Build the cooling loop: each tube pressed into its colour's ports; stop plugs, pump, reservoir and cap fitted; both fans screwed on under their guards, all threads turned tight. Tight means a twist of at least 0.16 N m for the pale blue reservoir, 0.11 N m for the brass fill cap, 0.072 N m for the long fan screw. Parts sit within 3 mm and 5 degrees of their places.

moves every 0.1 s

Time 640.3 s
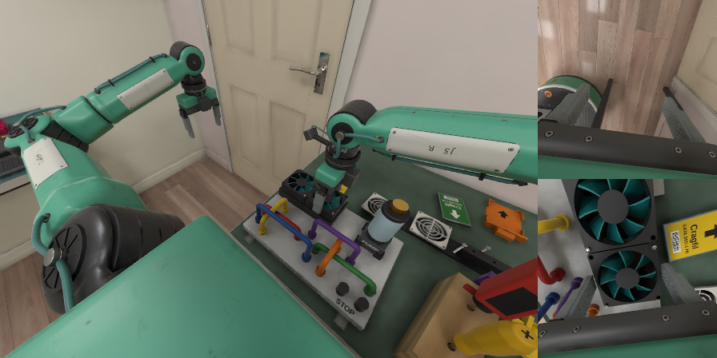C546 R539600330500600500566500575087e606528267 L447593397499600500569501572096e382563336

R509476501 L534496481500501500500
R522477505 L543496478
R536481509 L547496476
R546485511 L549496475500501500500
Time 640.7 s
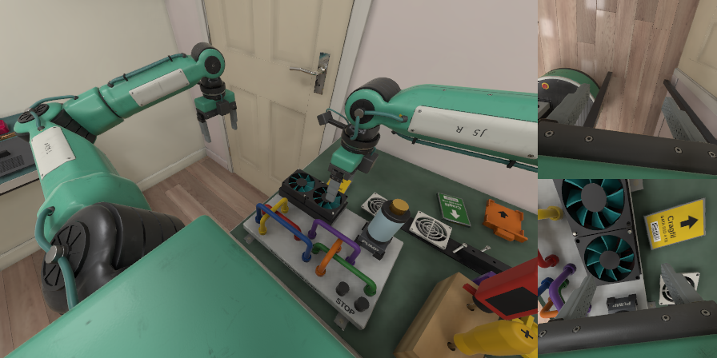C546 R548591333500600500566500575087e610525263 L464592389499600500569501572096e387557342

R548487511500501500500 L549496474
R549488509 L549496474500501499500
R550489507 L549496474e530478522
R552490504 L549497475e533475522
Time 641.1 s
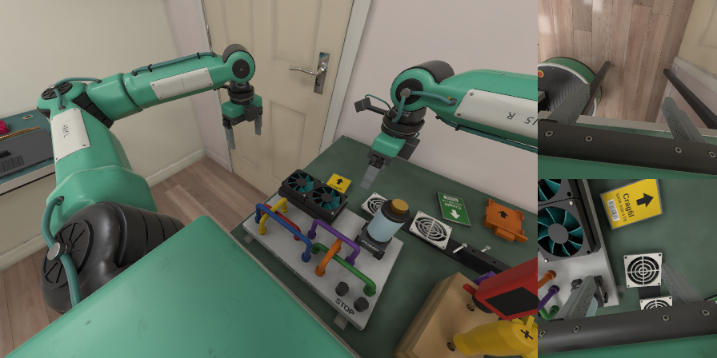C546 R566587337499600500567500574087e617526257 L483591380499600500570501571096e398549352

R552490501 L548496475500501500500e535474521
R552490497 L548496474
R551490494 L548496475500501499500
R551490490 L549497475
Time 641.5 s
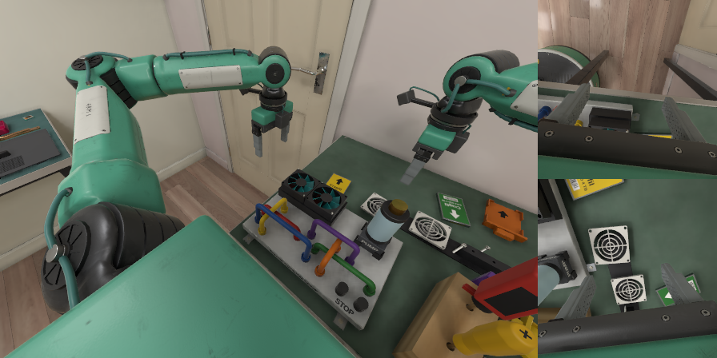C546 R591582337499600500567500574087e624526250 L506590369499600500571501570096e414539360

R550490487 L549498475500501499500
R549490483e515499478 L549498474e550480513
R548491481500501500500e515498477 L548498474500501500500e552480510
R547490478 L548497474500501500500e554483508
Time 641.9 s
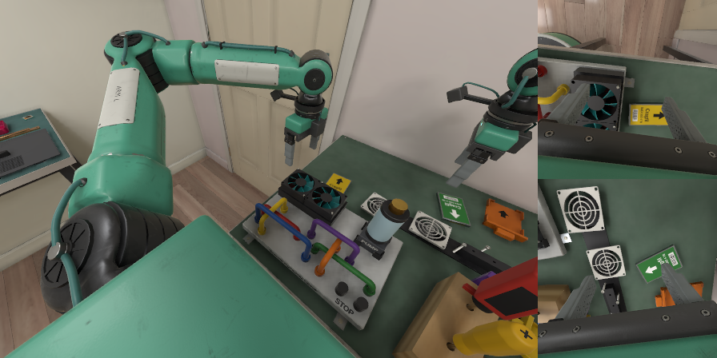C546 R612579332499600500567500574087e631526240 L527590358499600500572501569096e434531366

R546491477 L548499475e554488506
R540492479 L548500475500501499500e554490503
R533493482 L548500475e555492500
R522495487 L548501475500501499500e555494498
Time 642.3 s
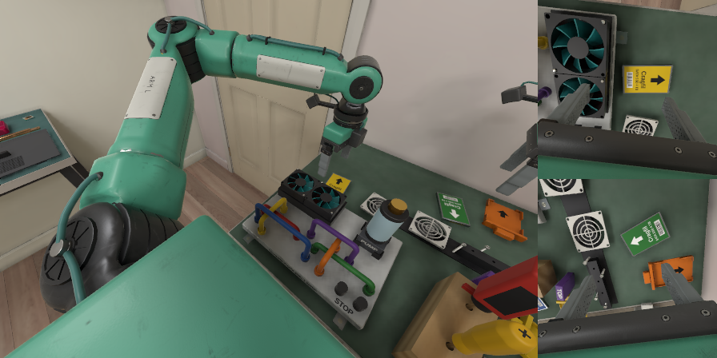C546 R629575323499600501567500574087e637526230 L547590348499600499573501568096e457525368

R513497491 L548503475e555496495
R506498495 L548505475500501500500e555497492
R501499498 L546508476
L543515477500501499500
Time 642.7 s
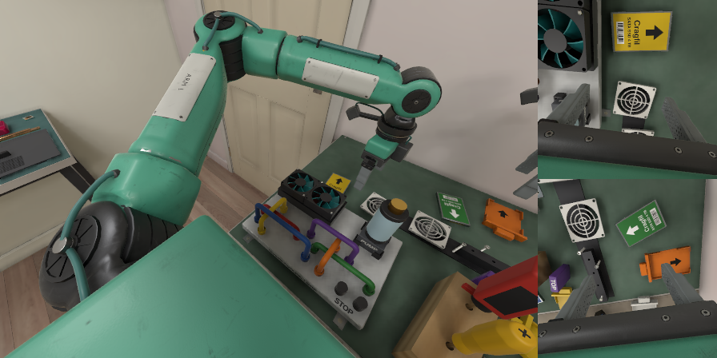C546 R633575321499600501567500574087e637526228 L568593338499600499574502568096e480524365

L537523480500501499500
L524530487e531515494
L512532494e518515498
L503525498e508513501
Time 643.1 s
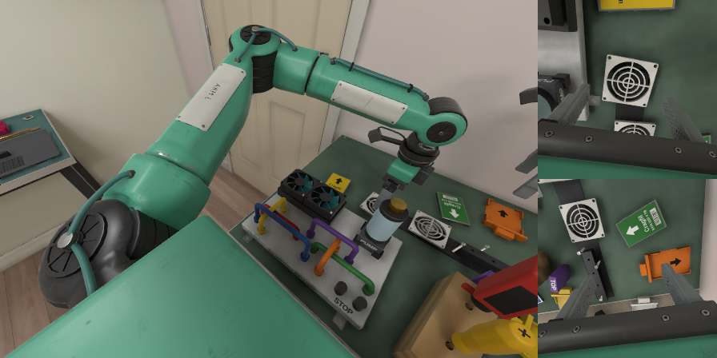C546 R633575321499600501567500574087e637526228 L579603332499600499574501567096e493529363

L500516499
L499507499
hold
hold
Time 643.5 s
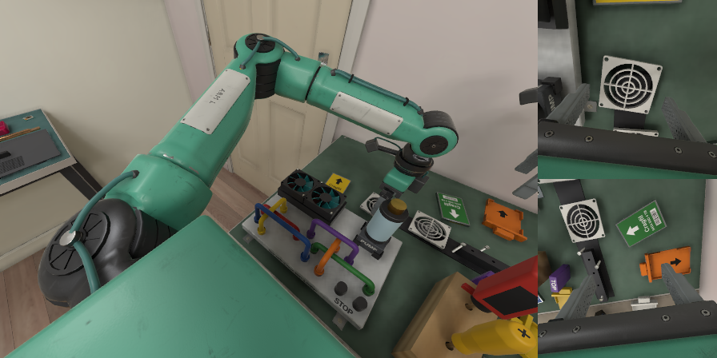C546 R633575321499600501567500574087e637526228 L580609332499600499574501567096e494532363

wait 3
R498499500 L499499500
hold
hold
L499499500
hold
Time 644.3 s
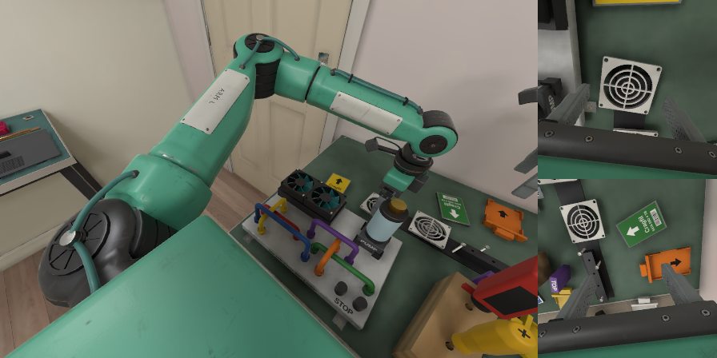C546 R633575322499600501567500574087e637526228 L580609332499600499574501567096e494532363

L499500500
L498504500
L498508500
L499511500
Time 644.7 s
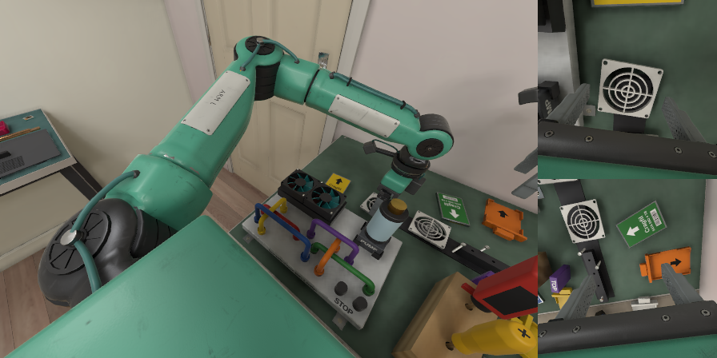C546 R633575322499600501567500574087e637526228 L579612332499600499574501567096e494533363

L499512500
L499510500
L499506500
L500502499
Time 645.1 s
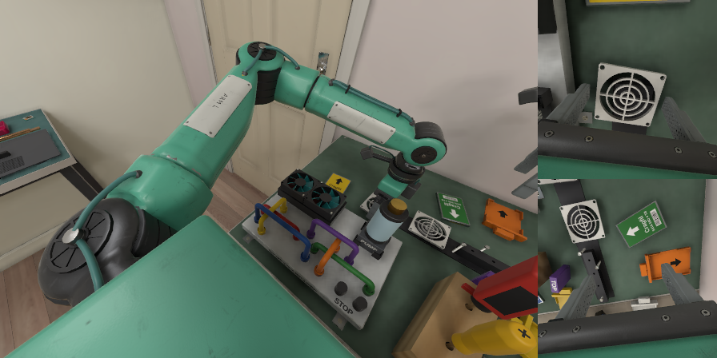C546 R633575322499600500567500574087e637526228 L579616333499600499574501567096e495535364

hold
hold
L499499500500500500480
hold
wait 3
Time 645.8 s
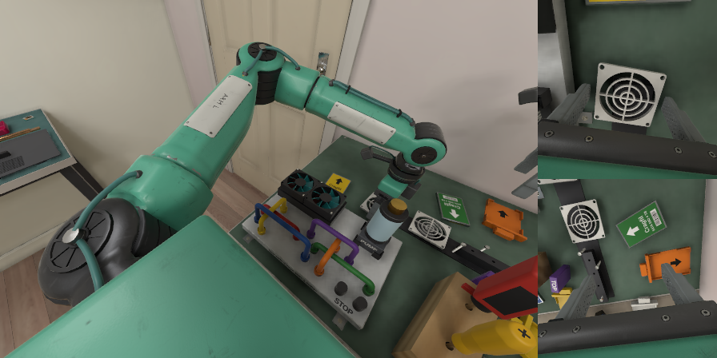C546 R633575322499600501567500574087e637526228 L579616333499600499574501567085e495536364

hold
hold
hold
L499493499500500500496
L499485499
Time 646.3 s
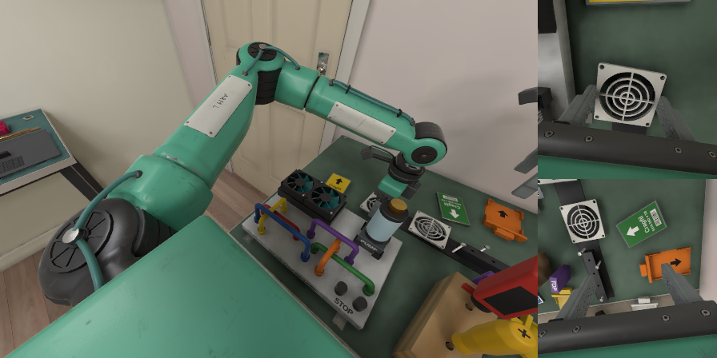C546 R633575322499600500567500574087e637526228 L579615332499600499574501567079e495535364

L499472500e497485497
L497461500e494480497
L489455501e486479499
L479458503500499500500e477481502
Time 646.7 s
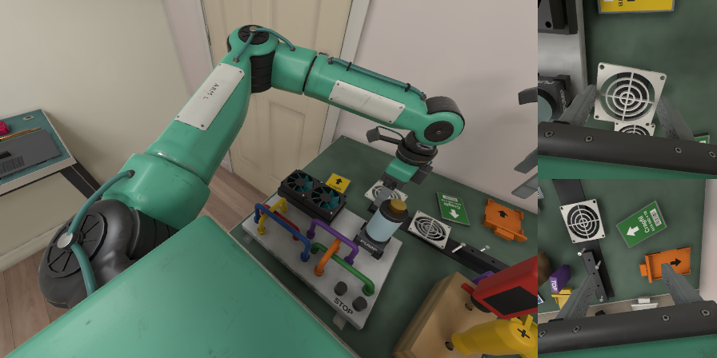C546 R632575322499600501567500574087e637526228 L578600333499600499574501567079e491527363

L466468506500498500500e466486506
L454478509500498500500e456492509
L448488510500498500500e450498510
L446493511500497501500e449501508
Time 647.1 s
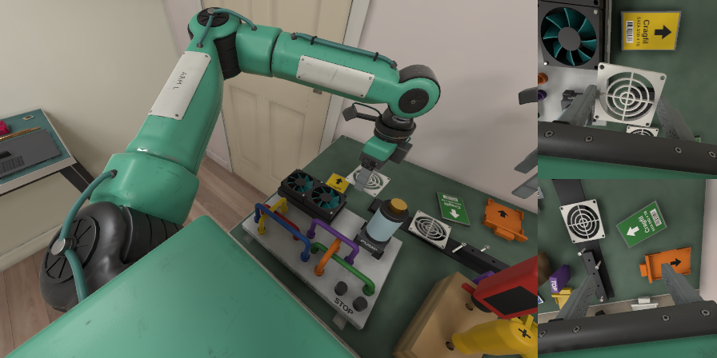C546 R633575322499600501567500574087e637526228 L560590336500600500572500569079e472523366

L446498510500497501500e447505507
L446500510500497501500e445508505
L446503510500497501500e446511502
L448505510500497501500e448513499
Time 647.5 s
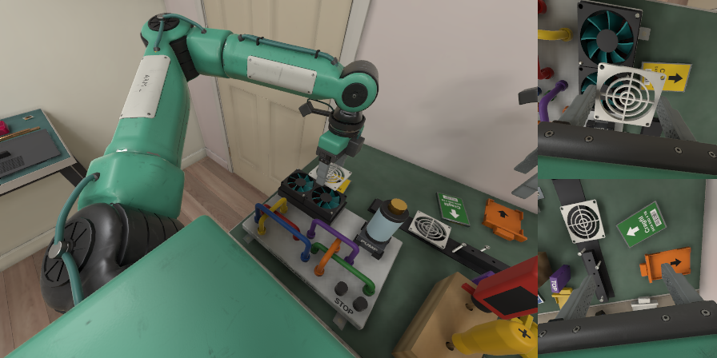C546 R633575322499600500567500574087e638526228 L538590341500600499569501572079e449525368

L456509508500498501500e456514498
L467513506500498501500e467514498
L482514503e483512500
L493512500e495507501
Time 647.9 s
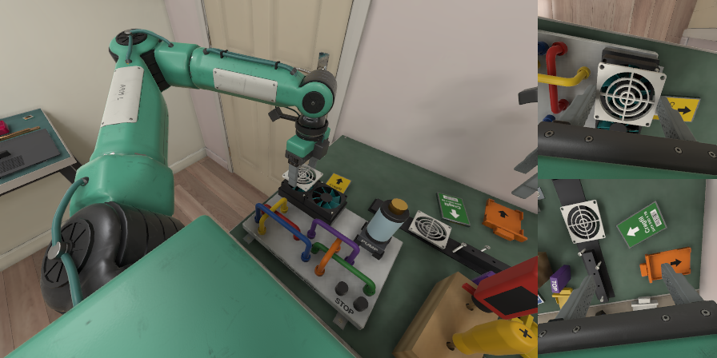C546 R633575322500600500567500574087e638526228 L524594344499600499567501574079e434531367

L499506499500500500500
hold
L500499499
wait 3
L500499498
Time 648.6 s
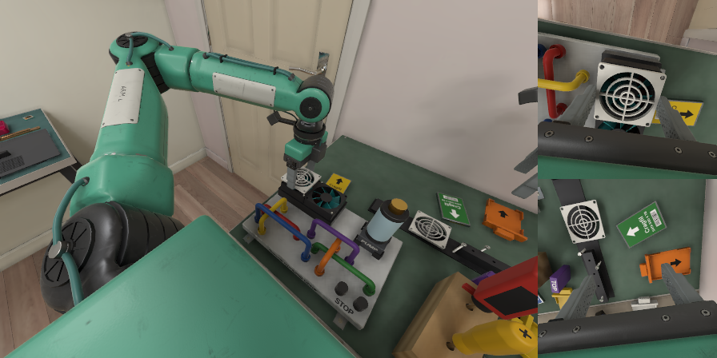C546 R633575322500600500567500574087e638526228 L523597344499600499567501574079e433532367

L501499498
hold
hold
hold
L499500499
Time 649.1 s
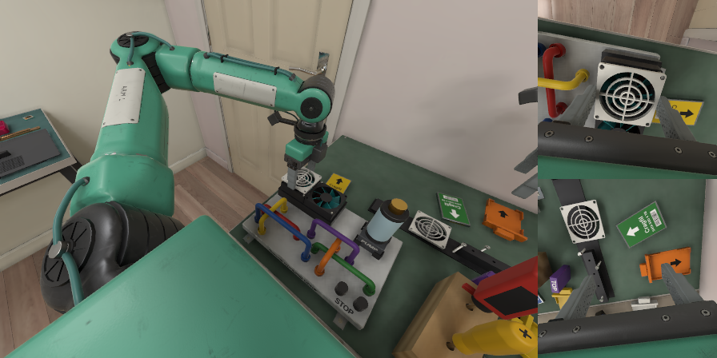C546 R633575322500600500567500574087e638526228 L523597344499600499567501574079e434532367

L499501499
L500503499
L500504499
L500504499
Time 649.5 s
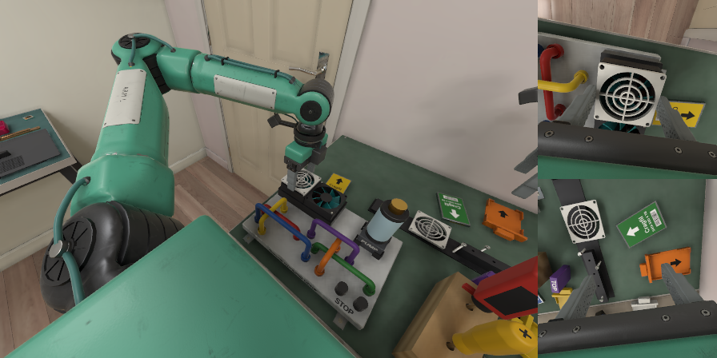C546 R633575322500600500567500574087e638526228 L523599344499600499567501574079e434532367

L500504498
L500504498
L500505499
L500505499
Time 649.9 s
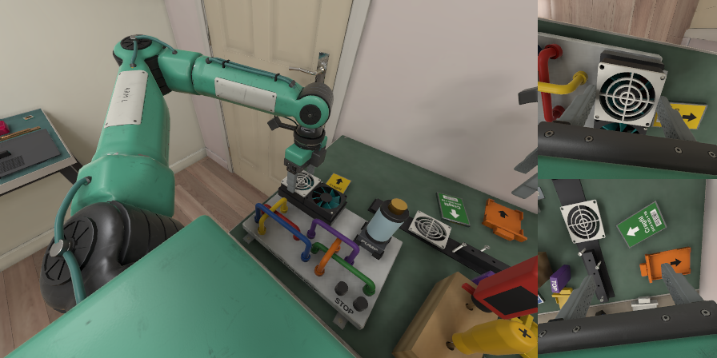C546 R633575322500600500567500574087e638526228 L523600344499600499567501574079e434533367

L500499499
hold
hold
hold
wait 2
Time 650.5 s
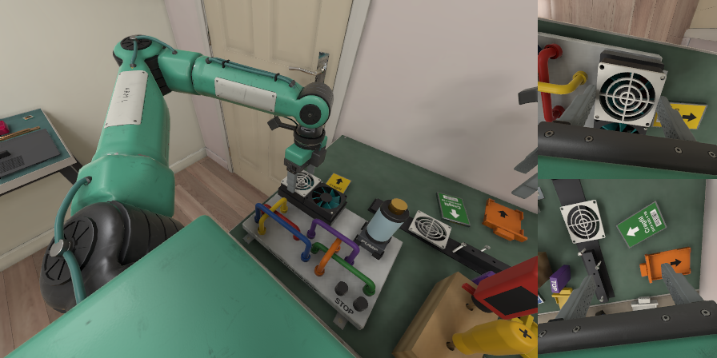C546 R633575322500600500567500574087e638526228 L523600344499600499567501574079e434533367

L500499499500500500510
L500499499500500500508
hold
hold
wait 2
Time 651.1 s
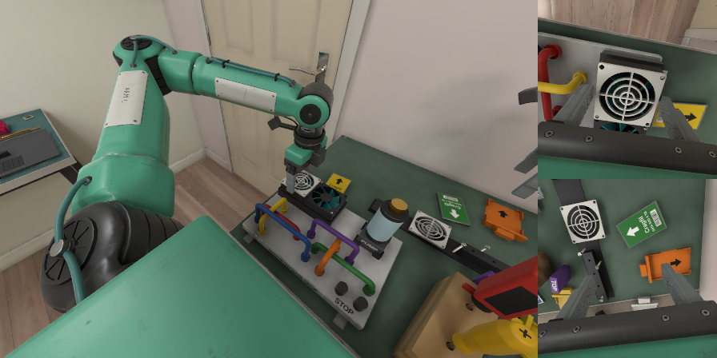C546 R633575322500600500567500574087e638526228 L523600344499600499567501574087e434533367

R496503498 L499493500
R491508497 L500487502500500500460
R482516496 L501482514500500500460
R475524495 L502481528500500500460
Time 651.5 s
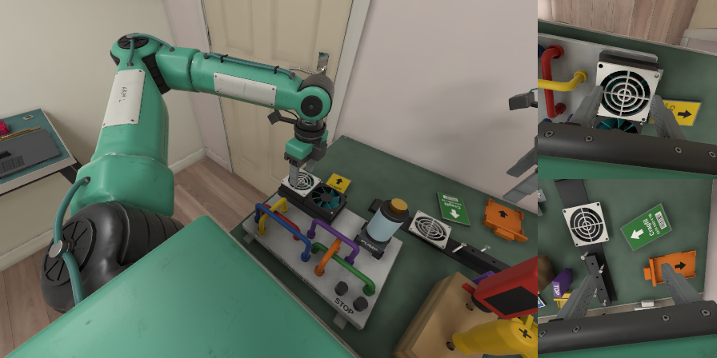C546 R629579321500600501567500574087e638527228 L523596346499600499567501574053e433532367

R469531494 L503483541500500500472
R466534493 L504487549e500499500
R466537493 L504492553501499500500e504500501
R468536493 L504495553e506501502
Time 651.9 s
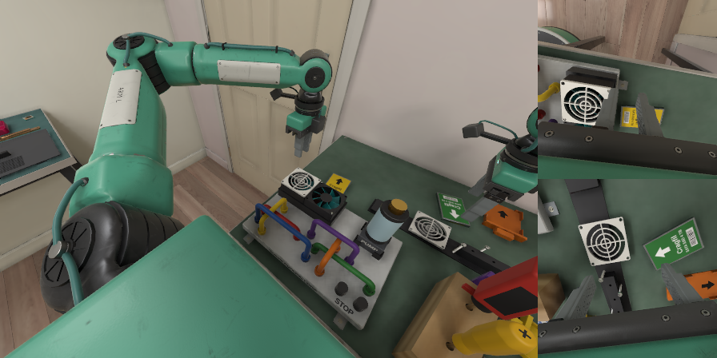C546 R615593319500600500567500574087e640532228 L525590367499600499567501574025e432533366

R473534494 L504501547e508503503
R479529495 L503505539e509503503
R487521496 L502508525
R494512498 L501508513
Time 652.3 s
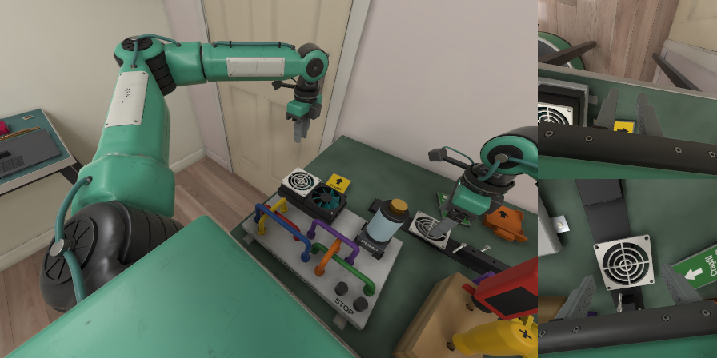C546 R606606317500600500567500574087e640537230 L526592383499600499566501575025e434534367

R499505498 L501505504
hold
hold
R500499499
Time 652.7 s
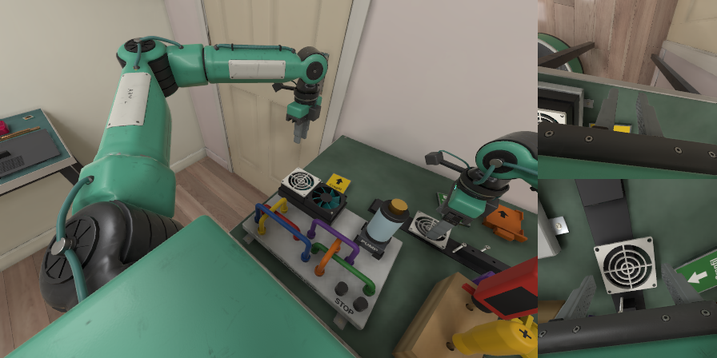C546 R606608317500600500567500574087e640538231 L526594385499600500567501575025e435534368

hold
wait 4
R501504498
R501508498
R500512499
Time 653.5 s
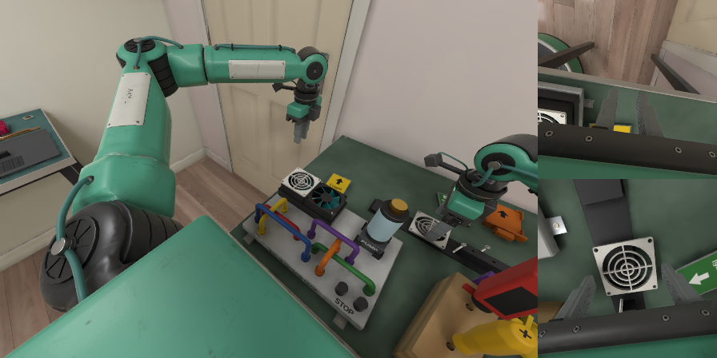C546 R606609316499600500567500574087e640539231 L526594385499600500566501575025e435534368

R500512499
R500509499
R500506498
hold
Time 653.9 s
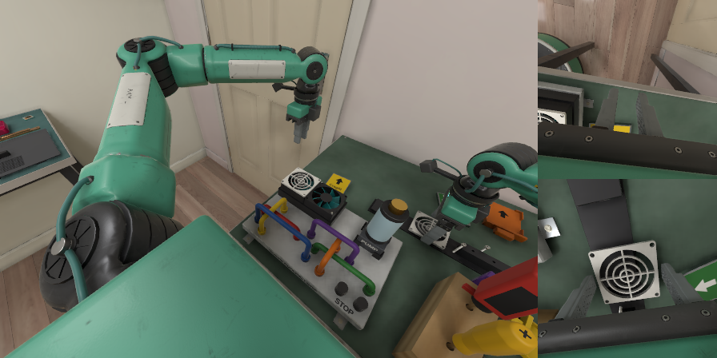C546 R606614317500600500567500574087e640541231 L526594385499600500566501575025e435534368

R500500499
hold
R500499499500500500489
hold
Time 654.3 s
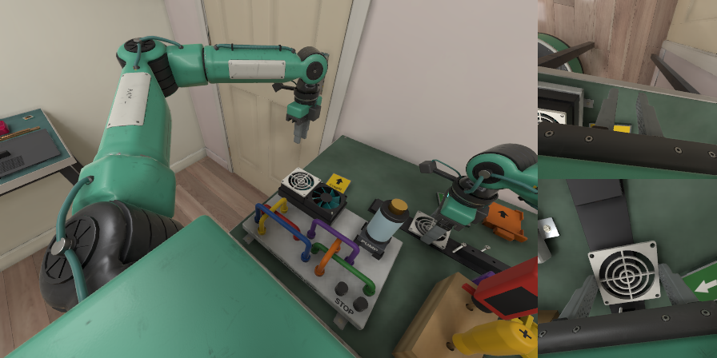C546 R606614317500600500568500574079e640541231 L526594385499600500566501575025e435534368

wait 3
R500499499500500500496
hold
hold
R500494498
R499487499
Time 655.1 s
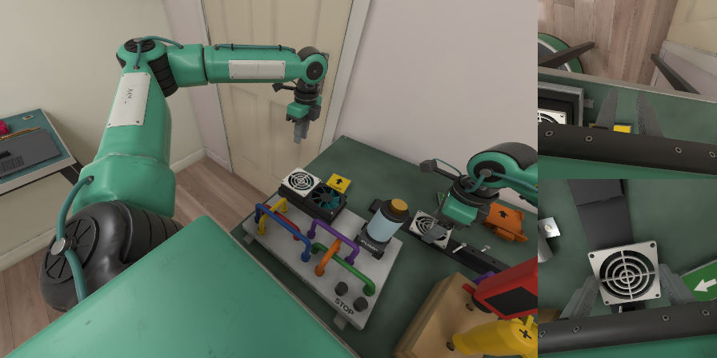C546 R606613316499600500568500574079e640541231 L526594385499600500566501575025e435534367

R496477502e496487503
R491470507
R481468516
R471472523
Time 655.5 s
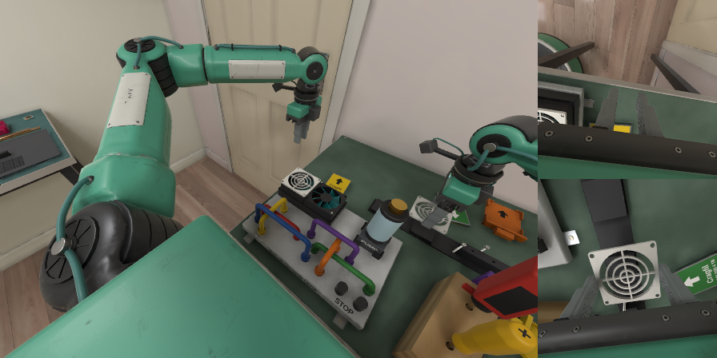C546 R600601322499600500568500574079e637535235 L526594385499600500566501575025e435534368

R464476527
R461481526
R458484524501499500500
R456486520
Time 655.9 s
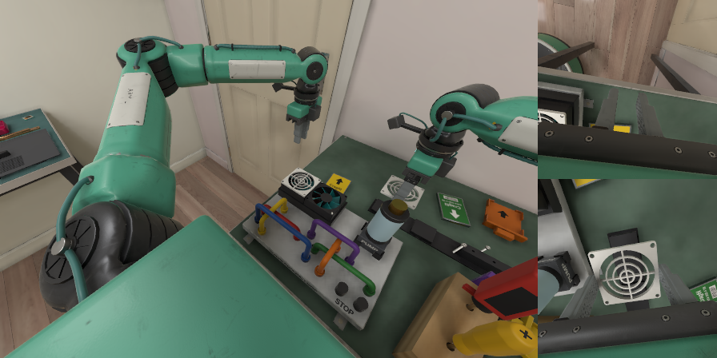C546 R583593333500600500567500574079e627531248 L526594385499600500566501575025e435534367

R453488514e473492528
R450491509e474491524
R449494502
R449495496
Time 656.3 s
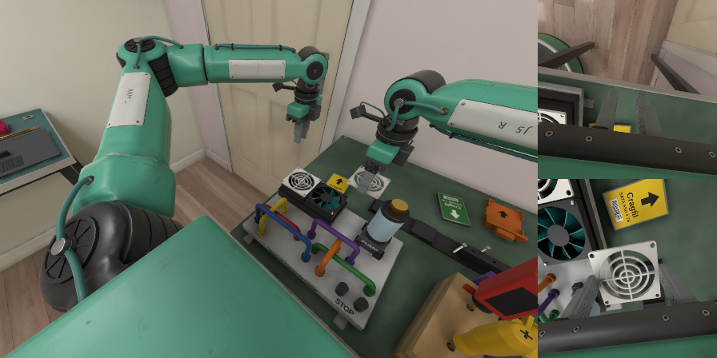C546 R561590336500600500567500574079e616527258 L526594385499600500566501575025e435534367

R450499491
R452502488
R459507488500499500500
R467510489
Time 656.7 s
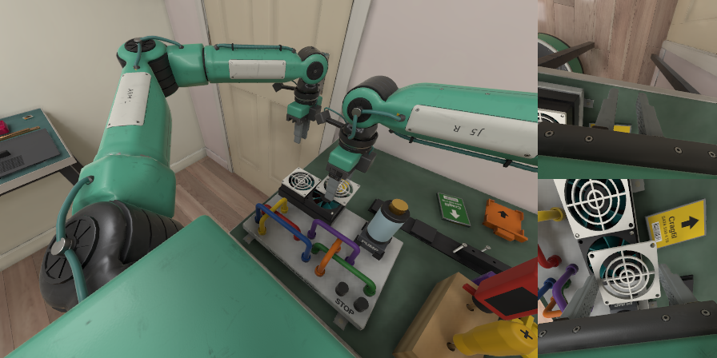C546 R542592331500600500566500575079e608525265 L527594385499600500566501575025e435534367

R480511492
R491509495
R498505498
hold
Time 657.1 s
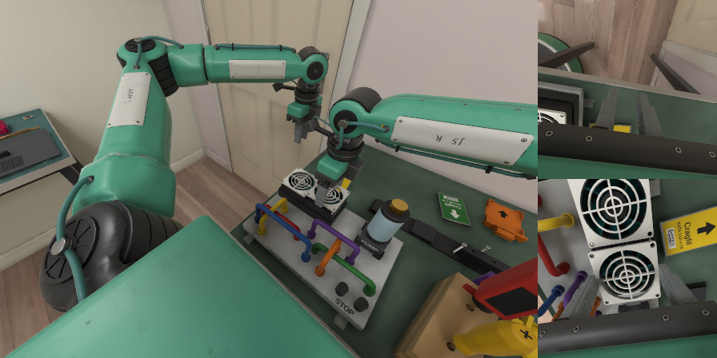C546 R539595330500600500566500575079e606527267 L527594385499600500566501575025e435534367

R500500499
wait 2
R500500498
R500501498
R500503498
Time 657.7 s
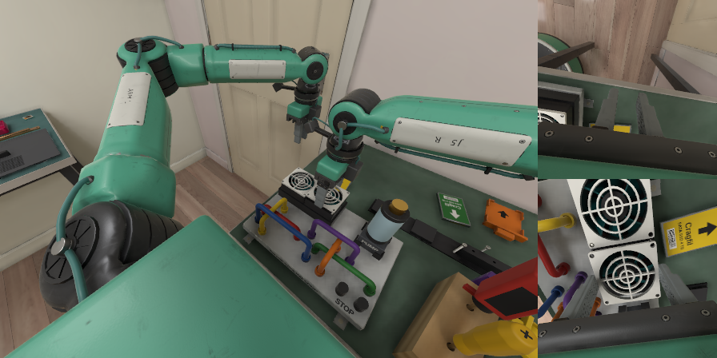C546 R538596330500600500566500575079e606527267 L527594385499600500566501575025e435534367

R500504499
R500504499
R500504499
R500504499
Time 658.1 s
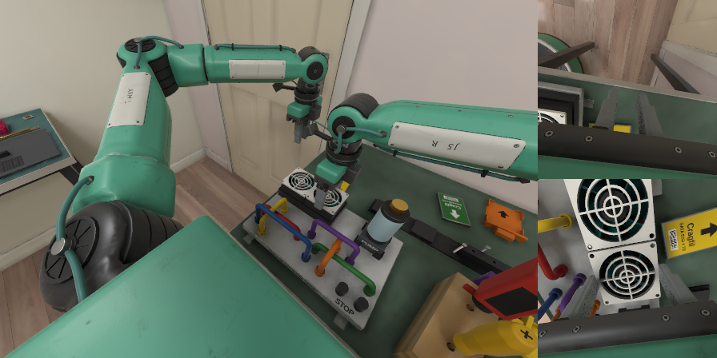C546 R538598330500600500566500575079e606528267 L527594385499600500566501575025e435534367

R500505499
R500506499
R500499499
hold
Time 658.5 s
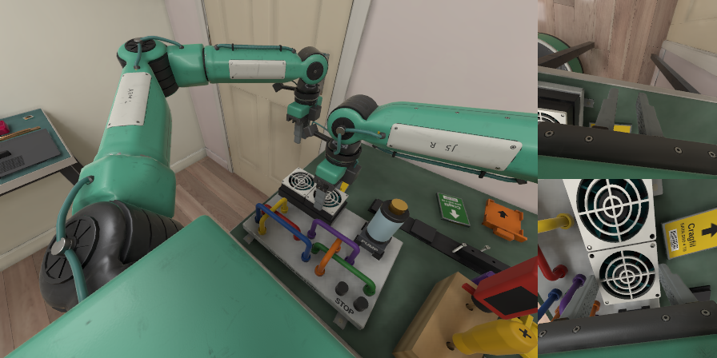C546 R539599330500600500566500575079e606529268 L527594385499600500566501575025e435535368

hold
hold
hold
hold
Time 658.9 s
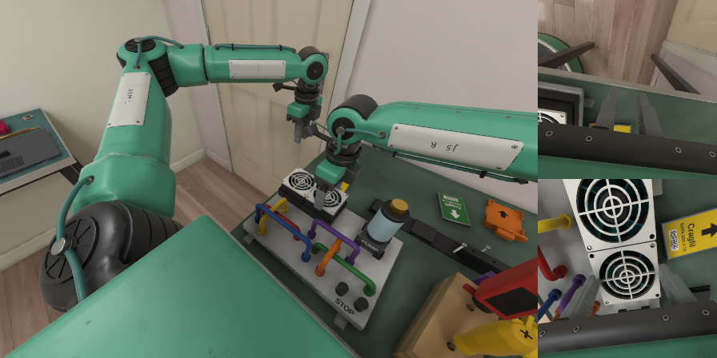C546 R538599330500600500566500575079e606529267 L527594385499600500566501575025e435534367

R500499498500500500510
R500499498500500501508
hold
hold
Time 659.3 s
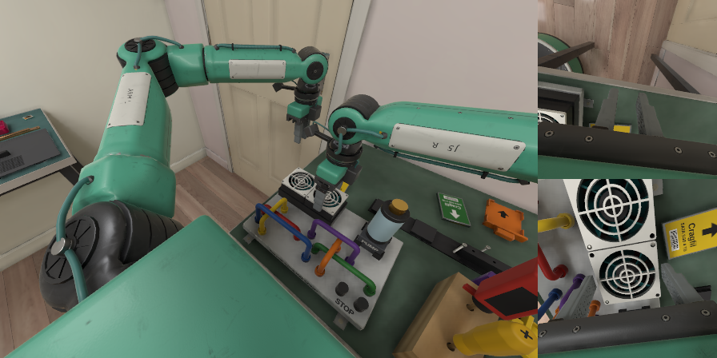C546 R538599330499600500566501575087e607529267 L527594385499600500566501575025e435534367

hold
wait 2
R500493499
R501485498 L501499498
R505473493 L505499494
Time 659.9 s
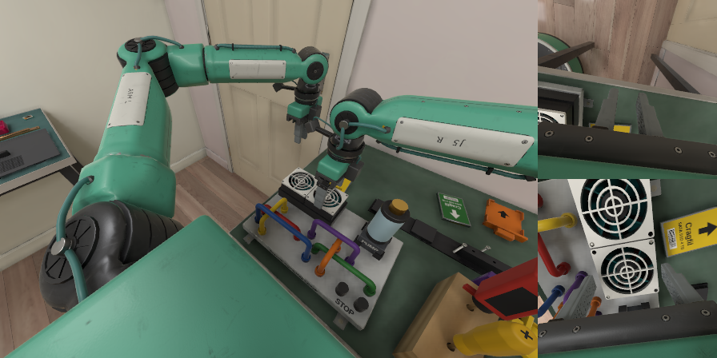C546 R539595330499600500566501575087e607528267 L527594384499600500566501575025e435534367

R510464487 L511499489
R517459480500499500500 L521499480
R523459473500499500460 L531499472
R527463468500499500460 L538500466e537491503
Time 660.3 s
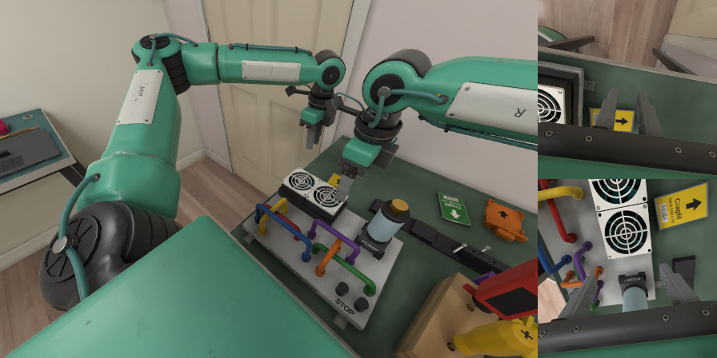C546 R545580322499600500566500576083e613520258 L535594377499600500566501575025e443533369

R529467465500499500460 L541500464e541490502
R530470463500499499463 L542500463e545491500
R530473462500499500500 L541501462e545494499
R532476462499498500500 L541500462e546496497
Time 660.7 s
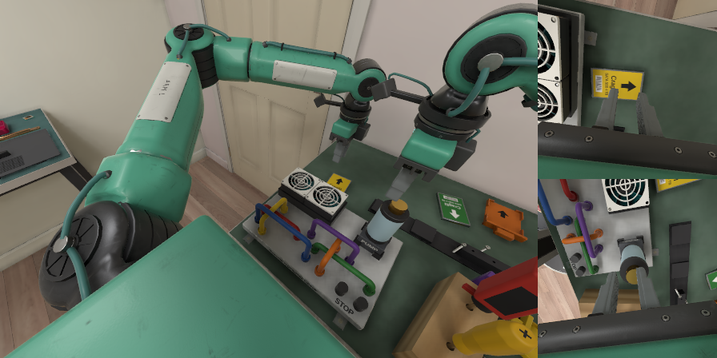C546 R559566306499600501564500577024e624514242 L555595360499600500566501575025e461529369

R533478461 L542500463e548495494
R534480460500499500500 L542501463e549497492
R534482459500499500500 L542501462e548498490
R534484459500498500500 L542501462e548499487
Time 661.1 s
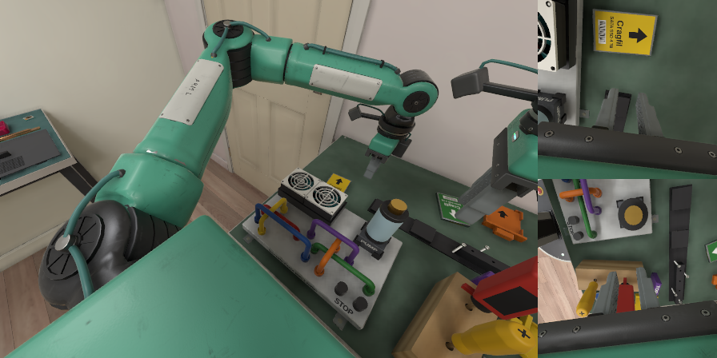C546 R574558289499600501562500578024e634513222 L573596345499600500566501575025e481527366

R534487459 L541501463e549500484
R535490458499499499500 L541502464e548502482
R535492458499498499500 L541502463e548504480
R535496458 L541503463e547504477
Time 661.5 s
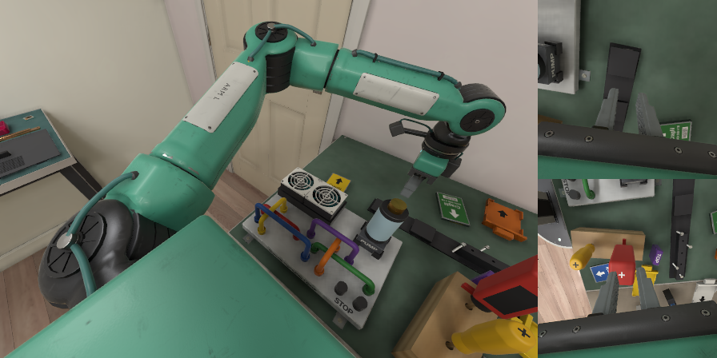C546 R589554272500600501560500580024e642517200 L591597330499600500566501575025e501527359

R535500458499499500500 L541502463e546504474
R534505459499499500500 L541503464e545507472
R533511461500498500500 L541504464e544508469
R530521464 L540505464e542510467
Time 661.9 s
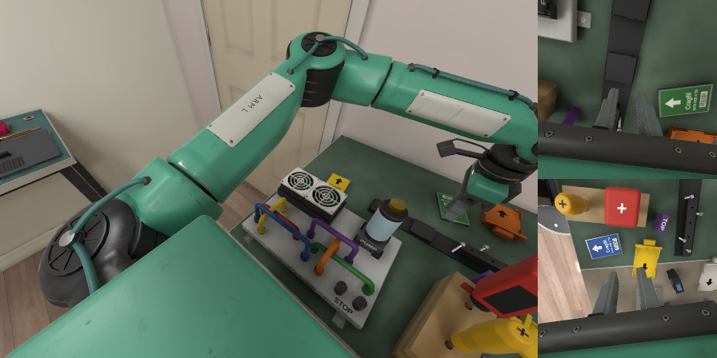C546 R603557257499600501559500581024e645526177 L607598316499600500566501575025e520529347

R526529468 L539505465e540512465
R518533477499499499500 L535506469e535512466
R510534487 L529507474
R503526495 L519507483
